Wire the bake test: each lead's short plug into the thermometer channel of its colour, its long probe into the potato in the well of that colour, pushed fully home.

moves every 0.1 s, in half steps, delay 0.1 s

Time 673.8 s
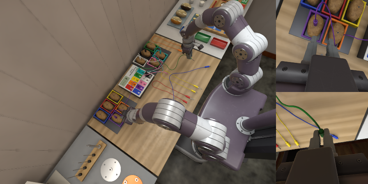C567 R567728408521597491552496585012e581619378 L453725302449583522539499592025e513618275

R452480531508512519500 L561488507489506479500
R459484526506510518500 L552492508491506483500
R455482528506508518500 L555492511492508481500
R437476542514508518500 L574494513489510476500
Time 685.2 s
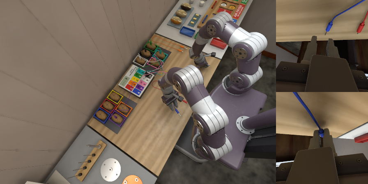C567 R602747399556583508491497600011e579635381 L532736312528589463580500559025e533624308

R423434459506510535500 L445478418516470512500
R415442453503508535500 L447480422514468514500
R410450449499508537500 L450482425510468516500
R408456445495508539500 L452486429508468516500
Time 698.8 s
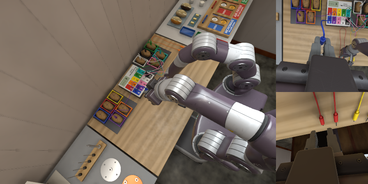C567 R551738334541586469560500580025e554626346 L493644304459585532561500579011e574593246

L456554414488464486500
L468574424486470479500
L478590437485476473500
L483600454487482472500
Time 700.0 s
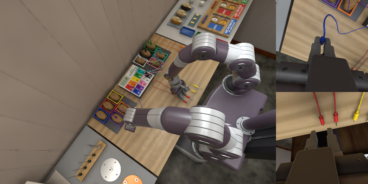C567 R551738334541586469560500580025e554626346 L468701283482598506530500595011e533600263

R500500500 L409550535504500514500
L403536538503502515500
L401526539505502517500
L399520540506500515500
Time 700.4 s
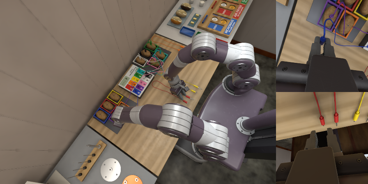C567 R550739334541586469560500580025e554626346 L447710291472596508531500595011e517610269

L399520540504500514500
L399522540504500514500
L403526538506500515500
L414528534504500514500
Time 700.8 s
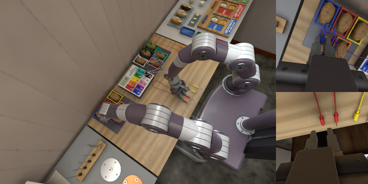C567 R551739334541586469560500580025e554626346 L424715299464592512530500595011e503623274

L429528528503500512500
L461518517
hold
hold
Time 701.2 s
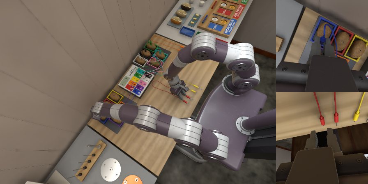C567 R550739334541586469560500580025e554626346 L411720303458590513530500595011e495636277

L506500502
hold
hold
R502498501 L503500502
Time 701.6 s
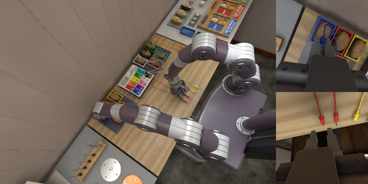C567 R551739334541586469560500580025e554626346 L411720303458590513530500595011e495636277

R502498504
hold
hold
hold
R520528488493498492500 L494502508504502511500
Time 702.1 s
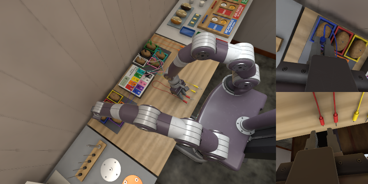C567 R550738335541586469560500580025e554626346 L411720304458590513530500595011e495637277

R535554479488496486500 L486508514507504523500
R530558481488498486500 L483518515509504530500
R521550489491500488500 L486526514509502530500
R512534494495500493500 L493528512509502530500
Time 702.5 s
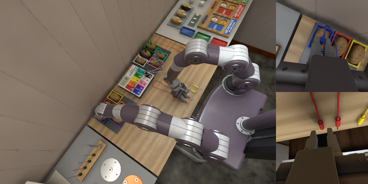C567 R555748331549580465558501581025e548637347 L408723306446582518532500595011e495637277

R505516497498500499475 L497528510509502530500
R503504500 L499524504507502526500
L502518501505502519500
L504514501504500511500
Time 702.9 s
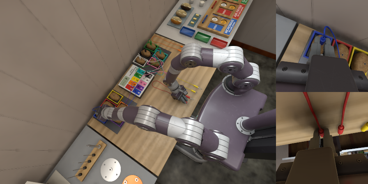C567 R556752330551577463558501581011e546642348 L406729308430568524534501594011e495642278

L504514501
L503518500
L503524500
L502526501
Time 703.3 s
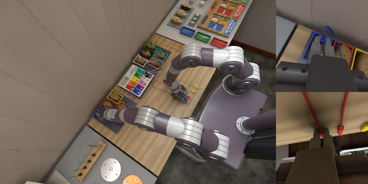C567 R556752331551578463558501581011e546642348 L406733308427564525534501594011e494645278

L504524501
L504524501
L506528502
L506534502
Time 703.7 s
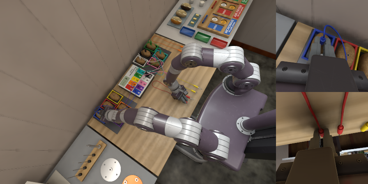C567 R556752331551578463558501581011e546642348 L406737308426563525533502594011e493649279

L506534502
L507526501
L507524501
L504514501
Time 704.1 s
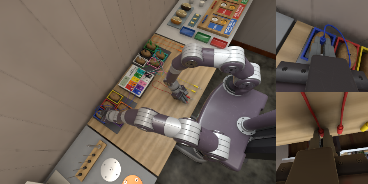C567 R557752331551578463558501581011e546642348 L406740308425561525533501594011e492652279

L502502501
L503500502
L504500501
hold
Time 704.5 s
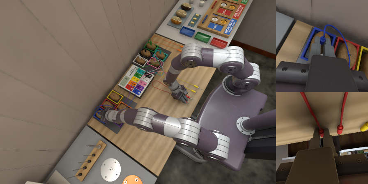C567 R557752331552577463558500581011e546642348 L406740308427563525533501594011e493651279

hold
hold
R493482505504496508500 L504500501498502499514
R484460508506490515500
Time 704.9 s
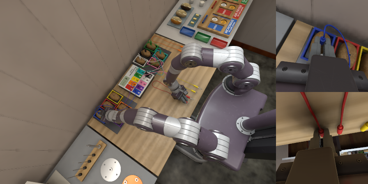C567 R557752331551577463558500581011e546642348 L406740308427563525533501594011e493651279

R470442512510484520500
R456432517511482524500 L506492499500500497500
R444432519512482527500 L517476495498500493500
R437438522512482527500 L532458492497500488500
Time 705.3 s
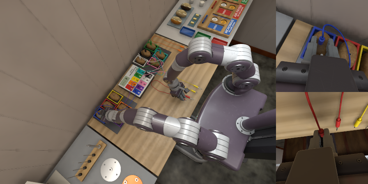C567 R550741333542587473549503587011e552628344 L406740308428564525534502594025e493650279

R430444524513482528500 L555448485495500481500
R425450525515482530500 L575446480491500475500
R421454526515484530500 L590452477489500471500
R415458527514486531500 L599462474489500471500
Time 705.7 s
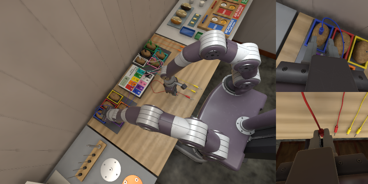C567 R534728339525596488536503593011e559617340 L417730305437574522534501594025e499635277

R410462531514488531500 L605474473489502471500
R406466533512490533500 L609482474489502469500
R402472534510494536500 L611488473489502469500
R399476538507496536500 L612494474489502469500
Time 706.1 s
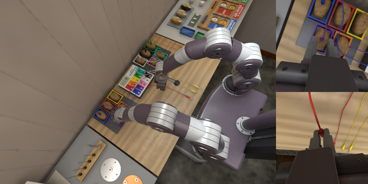C567 R514720345503600499526500596011e561615340 L439724299454587517535501594025e509620274

R397480541507496536500 L614498472488504467500
R395486542509496537500 L614502472488504467500
R396494545510496539500 L614506472488504467500
R399500548509498537500 L614508472486504469500
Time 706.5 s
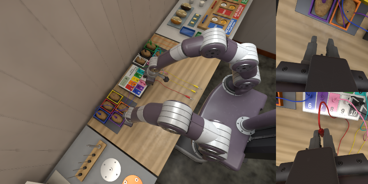C567 R491715354477597504523501597011e558618342 L463723293475596510537500593025e518612272

R413508546510498533500 L614510472486504469500
R429512541509500527500 L614512472486506469500
R462508526505500517500 L614516472486508469500
L612518474488508470500
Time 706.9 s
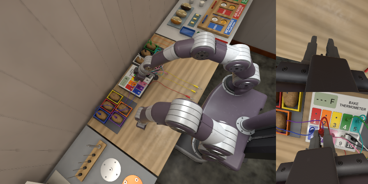C567 R471717363455589510521500598011e552626346 L487725287498600501541500591025e523609272

R503500500500500503500 L600516477488508473500
L585512480489508479500
L550508488493504487500
L518502496
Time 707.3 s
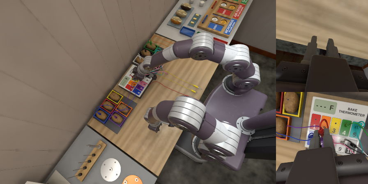C567 R469717364452587510521500598011e551626346 L508729282516598491546500589025e525609274

hold
hold
hold
hold
hold
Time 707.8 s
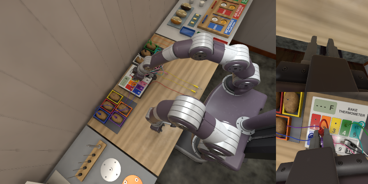C567 R469717364452587510521500598011e551627346 L510729282518598490546500589025e525609274

R504498498 L503498500
hold
hold
hold
R475498496503498510500
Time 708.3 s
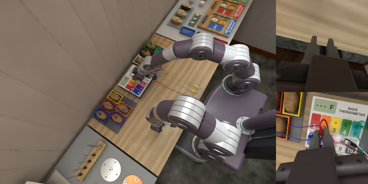C567 R469717364452587510521500598011e552626346 L511729282518598490546500589025e525609274

R448502492507494521500
R439516487507492526500
R443532485508492529500
R463552489508494532500
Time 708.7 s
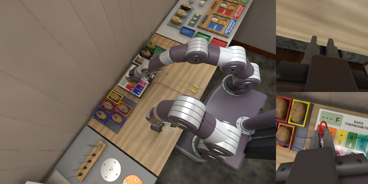C567 R458720362440579511517498599011e548632345 L510729282518598490546500589025e525609274

R488564493508496529500
R502558497507496523500
R506544499506498518500
R506530499503500510500
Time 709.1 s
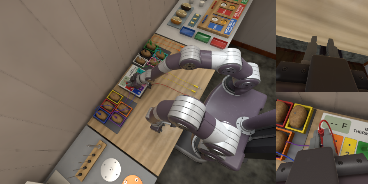C567 R455732361426566513513496599011e544643345 L510729282518598490546500589025e525609274

R503520500
R503518500
R506520499
R507524501500500500500
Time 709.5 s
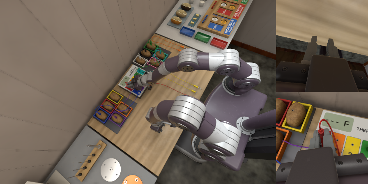C567 R455737361424563513514496599011e543648345 L511729282518598490546500589025e525609274

R507528501
R507532501
R510538500
R510536500
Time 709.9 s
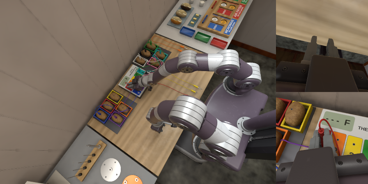C567 R455739361422561513513496599011e542650346 L511729281518598490546500589025e525609274

hold
hold
R508526499
R507512501
R504498501
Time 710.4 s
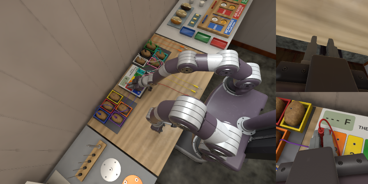C567 R455740361422561513514496599011e542651346 L511729281518598490546500589025e525609274

R504496501
hold
hold
R504494501502500501514
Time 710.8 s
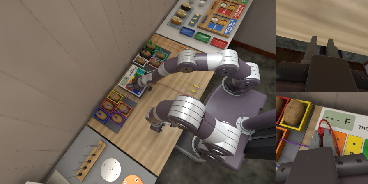C567 R455740361424564513513496599011e542650345 L510729282518598490546500589025e525609274

hold
hold
L503498500
hold
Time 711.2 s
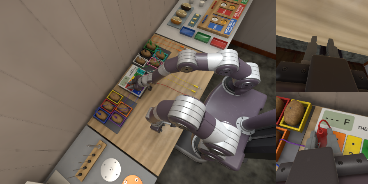C567 R455739361424563513513496599025e542649345 L510729282518598490546500589025e525609274

hold
R511488499499500494500
R524468499499500489500
R547452502499500482500
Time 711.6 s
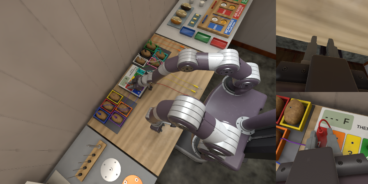C567 R456738361426565513513496599025e543648345 L510729282519598490546500589025e525609274

R572446509500500474500
R590448515498502470500
R601458524498504468500
R597470526496504469500
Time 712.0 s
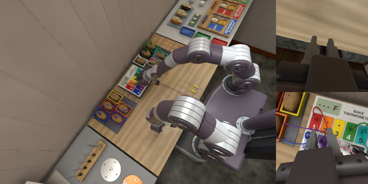C567 R473727363439578513513494599025e550632346 L511729281519598490546500589025e525609274

R585480521497504472500
R577486522495504473500
R583490524495506473500
R599492530495508471500
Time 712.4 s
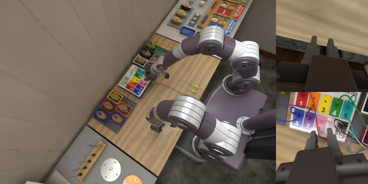C567 R491723367457589512515494599025e559620348 L510729282519598490546500589025e525609274

R609492533492510468500
R614496534489512466500
R615500535489514466500
R614504536488516467500
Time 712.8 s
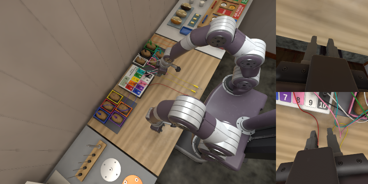C567 R515722374479597508521497598025e567614352 L511729282518598490546500589025e525609274

R612508535488516467500
R612512535489516466500
R610512535490516464500
R610516535490516464500
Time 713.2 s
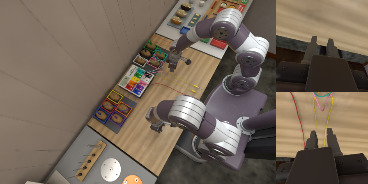C567 R539724382503600500532499595025e572612358 L510729282518598490546500589025e525609274

R608518534489516466500
R606522533488516467500
R604526533486518469500
R601530534484520469500
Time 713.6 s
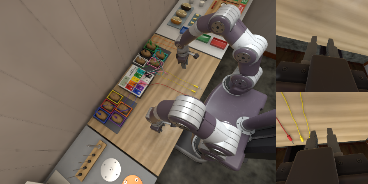C567 R562729389526596488543499590025e574616368 L510729282518598490546500589025e525609274

R590536531484518472500
R571542523486512476500
R547538514490506484500
R523520506496502492500
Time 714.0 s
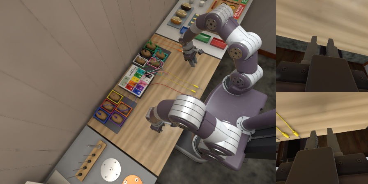C567 R579737395541587473554501584025e575626382 L511729282518598490546500589025e525609274

hold
hold
hold
hold
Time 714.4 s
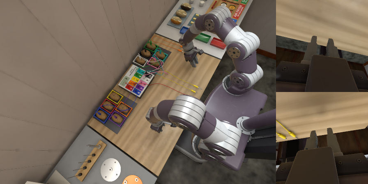C567 R580738396543586472554500584025e575630385 L511729282518598490546500589025e525609274

hold
R498498499
R498498499
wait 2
B502499500
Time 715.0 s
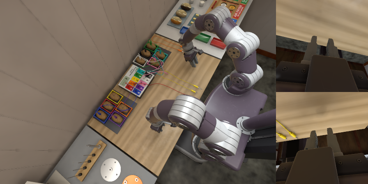C567 R580738396543586472554500584025e575630385 L511729282518598490546500589025e525609274

B510495500
B522488500
B534482500
B543477500
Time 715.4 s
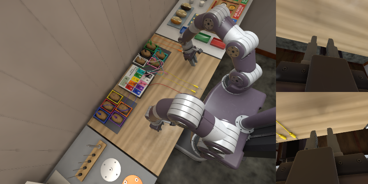C567 R578738399543586473554500584025e572630389 L509729285518598491546500589025e523609279

B549474500
B552472500
B553471500
B550472500
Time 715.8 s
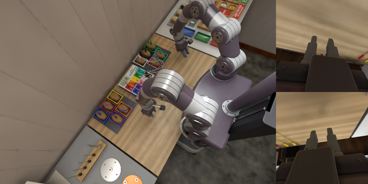C567 R566739422543586472554500584025e561630410 L496729307518598490546500589025e511609299

B545476500
B537480500
B528485500
B516491500
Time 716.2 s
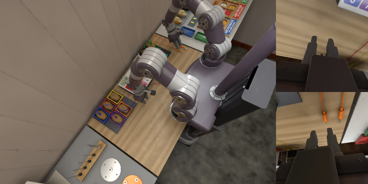C567 R555739442543586472554500584025e551629430 L486729328518598490546500589025e501609319

hold
hold
hold
hold
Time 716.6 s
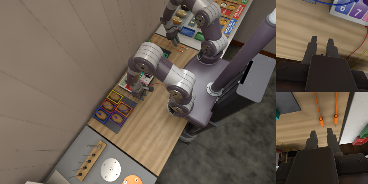C567 R553738445543586472554500584025e548629434 L484729331518598490546500589025e499609323

hold
hold
hold
hold
